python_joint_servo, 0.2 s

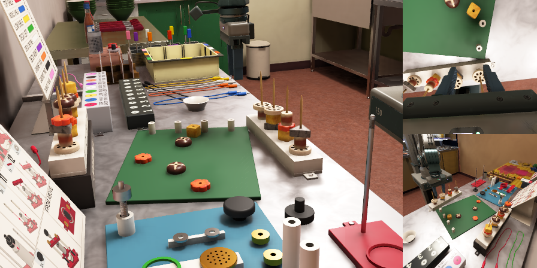R joints 1 24 -15 108 8 50 -24, 516 -109 168, -1 1 -100, 6 -100 -1, 48. Torso joints 489. Base. Camera 690 975 422, -7 -93 -35, -99 10 -5
arm.servo_j([0.020, 0.414, -0.269, 1.892, 0.146, 0.865, -0.419])
arm.gripper.move(0.048)
torso.move(0.489)
base.move(0.000, 0.000, 0.000)

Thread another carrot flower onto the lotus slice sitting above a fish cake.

arm.servo_j([-0.050, 0.529, -0.294, 1.775, 0.199, 0.876, -0.308])
